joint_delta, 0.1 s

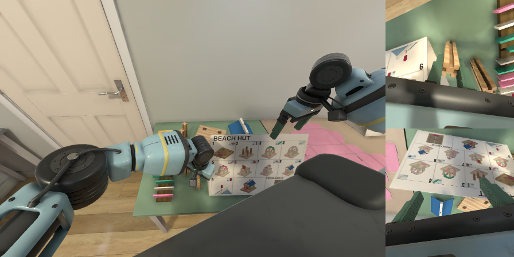R joints 11 80 27 122 92 -112 30, 324 -468 332, 1 -1 -100, 1 100 -1, 110. L joints 99 -16 -110 70 87 -71 36, 383 -158 101, 0 0 -100, 80 60 0, 25. Torso joints 470. Base. Head -22 43. Camera 147 -32 655, 67 -28 -69, -38 -92 0

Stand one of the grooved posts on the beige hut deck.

R500501499500500501501500 L522516519527509483504475
